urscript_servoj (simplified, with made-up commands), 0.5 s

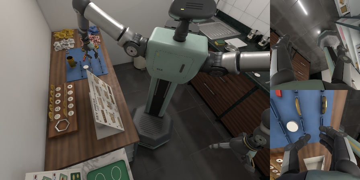R joints -3 123 -118 96 24 34 -42, -102 -692 914, -8 11 -99, -62 78 14, 24, tips 0 -22 145, 23 20 147, 0 20 146, -23 20 147. L joints -23 131 17 121 -59 25 -127, 435 372 1035, 0 0 -100, 0 -100 0, 126, tips 0 76 145, 23 -74 147, 0 -74 147, -23 -74 147. Torso joints 735. Base. Camera 730 -34 1706, -59 -16 -79, -32 95 4
right: servoj([-0.0553, 2.1429, -2.0532, 1.6690, 0.4262, 0.5950, -0.7397])
right: rq_move(207)
right: set_thumb([0.000, -0.022, 0.145])
right: set_index([0.023, 0.020, 0.147])
right: set_middle([0.000, 0.020, 0.146])
right: set_ring([-0.023, 0.020, 0.147])
left: servoj([-0.4022, 2.2882, 0.2967, 2.1148, -1.0356, 0.4447, -2.2182])
left: rq_move(0)
left: set_thumb([0.000, 0.076, 0.145])
left: set_index([0.023, -0.074, 0.147])
left: set_middle([0.000, -0.074, 0.147])
left: set_ring([-0.023, -0.074, 0.147])
set_torso([0.735])
set_base([0.000, 0.000, 0.0000])

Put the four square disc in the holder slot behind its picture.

right: servoj([0.2311, 2.0154, -2.4647, 1.4734, 0.5675, 0.6109, -0.7476])
right: set_index([0.023, 0.021, 0.146])
left: servoj([-0.4053, 2.2901, 0.2979, 2.1128, -1.0347, 0.4448, -2.2181])
set_base([0.000, 0.000, 0.0001])
